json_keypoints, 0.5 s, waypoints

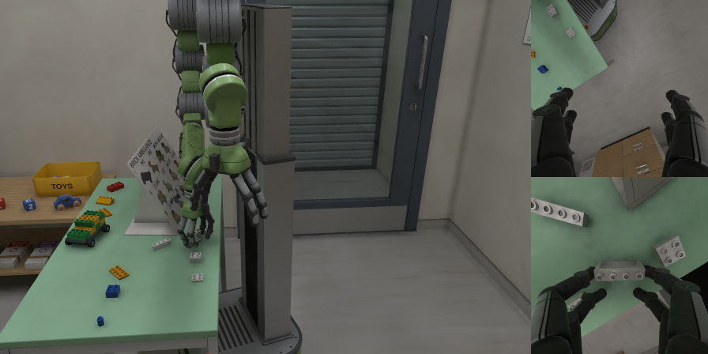R 156 100 750, 0 0 -100, -81 -59 0, 61, tips 18 -38 147, 18 39 147, -18 28 146, -18 -28 146. L 178 555 1081, 0 0 -100, -65 76 0, 126, tips 18 74 147, 18 -74 147, -18 -74 147, -18 74 147. Base. Camera 405 1348 1507, -34 -85 -40, -93 37 0
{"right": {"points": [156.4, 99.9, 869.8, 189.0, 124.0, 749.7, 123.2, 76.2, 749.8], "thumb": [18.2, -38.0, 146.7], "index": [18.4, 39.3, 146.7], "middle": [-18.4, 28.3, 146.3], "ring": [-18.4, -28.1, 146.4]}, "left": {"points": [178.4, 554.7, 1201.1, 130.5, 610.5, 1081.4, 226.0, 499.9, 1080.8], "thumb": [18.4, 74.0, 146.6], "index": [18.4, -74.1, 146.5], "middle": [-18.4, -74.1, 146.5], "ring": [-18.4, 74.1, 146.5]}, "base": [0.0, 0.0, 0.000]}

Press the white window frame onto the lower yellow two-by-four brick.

{"right": {"points": [156.4, 99.4, 867.0, 181.7, 118.2, 746.9, 130.5, 80.3, 747.1], "thumb": [18.2, -25.4, 144.6], "index": [18.4, 19.7, 143.4], "middle": [-18.4, 18.2, 143.5], "ring": [-18.4, -18.2, 143.5]}, "left": {"points": [178.5, 555.0, 1200.9, 130.7, 610.8, 1081.2, 226.2, 500.2, 1080.7]}}
